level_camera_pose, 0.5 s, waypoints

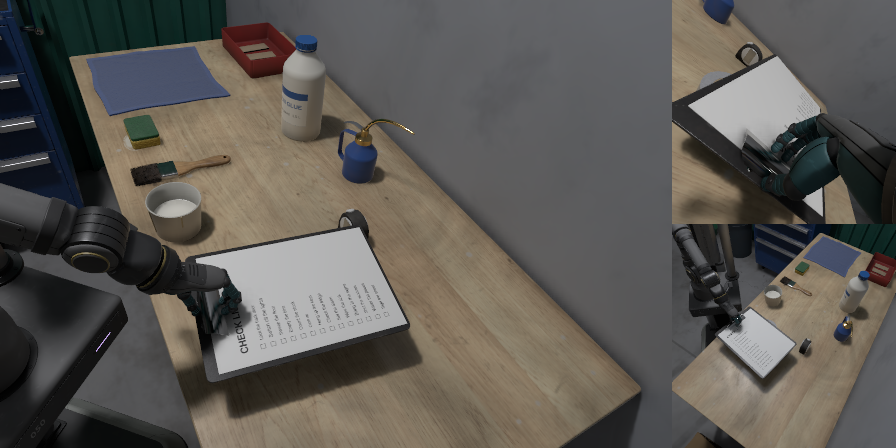R -123 610 420, 7 100 2, 97 -7 23, 28, tips 12 15 105, 23 55 105, 4 57 106. Camera 717, 8 70 71, 99 -11 0
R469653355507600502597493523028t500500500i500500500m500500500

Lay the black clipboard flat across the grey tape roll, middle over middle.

R465652358506600504586493550013t509543481i494479491m500479490
